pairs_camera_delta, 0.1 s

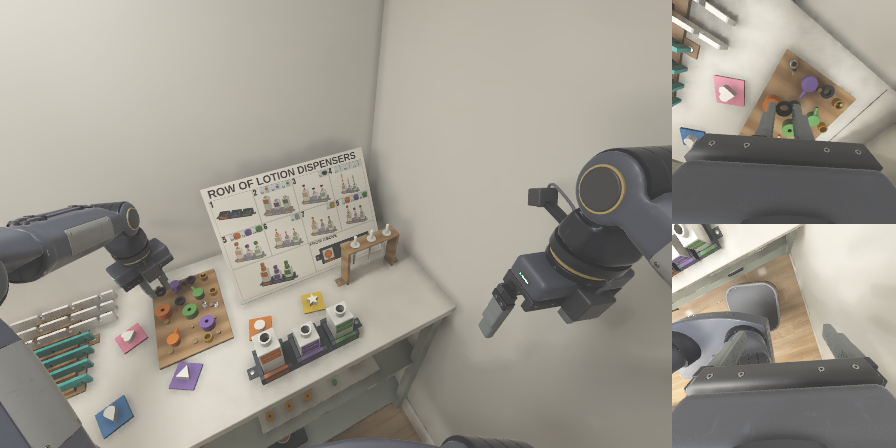R 261 129 421, 0 72 69, 99 -12 12, 110. L -418 155 735, 0 72 69, 58 -56 59, 23. Base. Camera 697, 0 -72 -69

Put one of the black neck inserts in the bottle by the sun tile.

R: position x=+1 y=+0 z=+0 rotation rx=+0.1 ry=+0.0 rz=+0.0 | L: position x=+44 y=-1 z=-31 rotation rx=-0.1 ry=+0.0 rz=+0.0 grip=-10 | base forward=+0 left=+0 turn_left=+0.0
